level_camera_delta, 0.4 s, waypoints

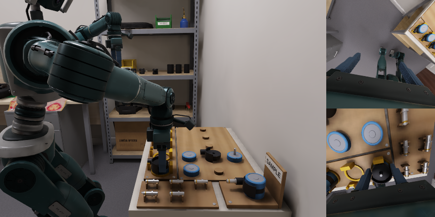R -8 351 610, 0 100 0, -2 0 -100, 54. L -234 86 1123, 0 100 0, 39 0 -92, 110. Base. Camera 387, -1 28 96, 100 2 0

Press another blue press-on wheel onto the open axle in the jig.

R531484499500500500510 L500500500 B500500500
